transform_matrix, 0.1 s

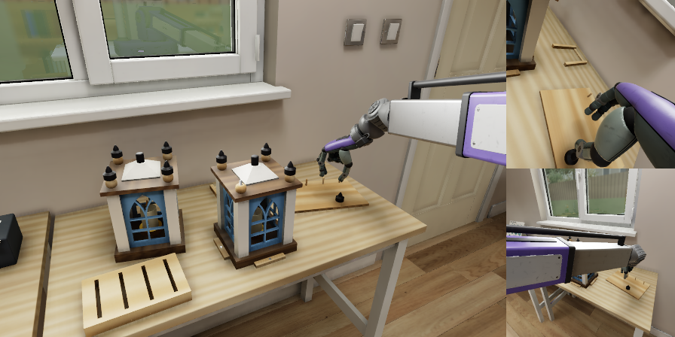R 784 -158 108, 0 1 -100, 88 48 0, 41, tips 15 19 122, 24 76 123, 6 75 123, -9 31 78, -18 32 70. Base. Camera 84 392 550, 82 -35 -44, -39 -92 1
matrix: -0.478 0.879 -0.004 0.784 0.878 0.478 0.009 -0.158 0.010 0.001 -1.000 0.108; gripper: 0.041; thumb: 0.015 0.019 0.122; index: 0.024 0.076 0.123; middle: 0.006 0.075 0.123; ring: -0.009 0.031 0.078; little: -0.018 0.032 0.070
base: 0.000 0.000 0.000

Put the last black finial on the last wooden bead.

matrix: -0.676 0.737 0.001 0.779 0.737 0.676 0.006 -0.186 0.004 0.004 -1.000 0.074; thumb: 0.014 0.020 0.122; index: 0.023 0.076 0.123; middle: 0.006 0.076 0.123; little: -0.018 0.033 0.070
